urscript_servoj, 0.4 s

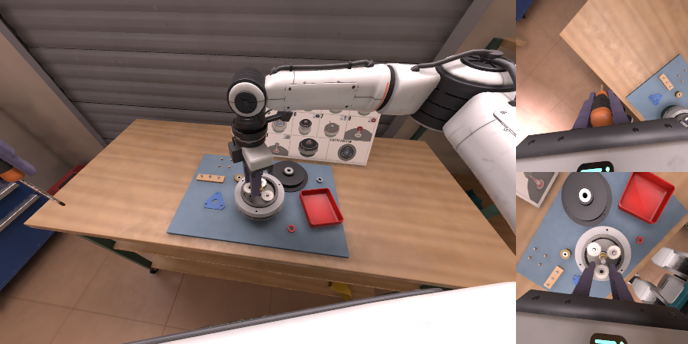R joints 96 19 -95 98 95 -87 154, 430 -36 122, 0 0 -100, -97 -25 0, 34. L joints 114 71 -90 99 102 -111 71, 409 401 271, 0 0 -100, 64 -77 0, 29. Torso joints 382. Base. Head -8 49. Camera 147 -11 508, 65 -9 -75, -14 -99 0
servoj([1.6767, 0.3351, -1.6512, 1.7038, 1.6619, -1.5152, 2.6814]) # right
rq_move(188) # right
servoj([1.9978, 1.2342, -1.5696, 1.7348, 1.7841, -1.9409, 1.2352]) # left
rq_move(198) # left
set_torso([0.382])
set_base([0.000, 0.000, 0.0000])
set_head([-0.1428, 0.8547])

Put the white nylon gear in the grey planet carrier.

servoj([1.6554, 0.3348, -1.6638, 1.7046, 1.6400, -1.4974, 2.6823]) # right
rq_move(254) # right
rq_move(255) # left
